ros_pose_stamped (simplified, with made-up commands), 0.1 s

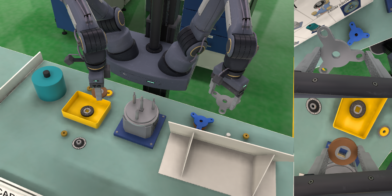R 485 -40 196, 0 0 -100, -90 -44 0, 55. L 372 387 227, 0 0 -100, -50 -86 0, 86. Base. Camera 1066 334 916, -64 -21 -74, -36 93 4
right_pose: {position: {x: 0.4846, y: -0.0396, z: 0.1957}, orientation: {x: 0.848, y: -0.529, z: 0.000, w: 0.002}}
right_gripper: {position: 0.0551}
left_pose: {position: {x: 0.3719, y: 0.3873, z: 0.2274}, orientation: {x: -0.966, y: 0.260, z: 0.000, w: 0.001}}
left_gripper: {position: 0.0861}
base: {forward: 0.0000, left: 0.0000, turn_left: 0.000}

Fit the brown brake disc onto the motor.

right_pose: {position: {x: 0.4698, y: 0.0139, z: 0.2050}, orientation: {x: 0.853, y: -0.522, z: -0.001, w: 0.002}}
right_gripper: {position: 0.0452}
left_pose: {position: {x: 0.3720, y: 0.3875, z: 0.2280}, orientation: {x: -0.966, y: 0.260, z: 0.000, w: 0.001}}
left_gripper: {position: 0.0760}
